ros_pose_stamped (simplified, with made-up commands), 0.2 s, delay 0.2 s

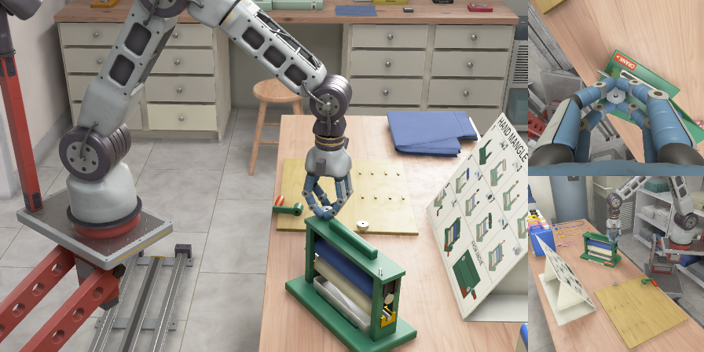R 496 -488 198, 0 0 -100, 21 -98 0, 0, tips 19 -7 145, 18 7 146, -18 7 146, -18 -7 145. Base. Camera -551 -1165 947, 68 55 -47, 63 -78 -1
pose: {position: {x: 0.4964, y: -0.4880, z: 0.1978}, orientation: {x: 0.995, y: 0.104, z: 0.000, w: 0.002}}
gripper: {position: 0.0000}
thumb: {thumb_x: 0.0190, thumb_y: -0.0071, thumb_z: 0.1455}
index: {index_x: 0.0184, index_y: 0.0070, index_z: 0.1457}
middle: {middle_x: -0.0184, middle_y: 0.0072, middle_z: 0.1456}
ring: {ring_x: -0.0184, ring_y: -0.0071, ring_z: 0.1453}
base: {forward: 0.0000, left: 0.0000, turn_left: 0.000}

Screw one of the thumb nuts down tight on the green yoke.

pose: {position: {x: 0.4964, y: -0.4875, z: 0.1975}, orientation: {x: 0.941, y: -0.338, z: -0.001, w: 0.002}}
gripper: {position: 0.0017}
thumb: {thumb_x: 0.0185, thumb_y: -0.0090, thumb_z: 0.1463}
index: {index_x: 0.0184, index_y: 0.0080, index_z: 0.1455}
middle: {middle_x: -0.0184, middle_y: 0.0079, middle_z: 0.1453}
ring: {ring_x: -0.0184, ring_y: -0.0080, ring_z: 0.1458}
base: {forward: 0.0001, left: 0.0001, turn_left: 0.000}
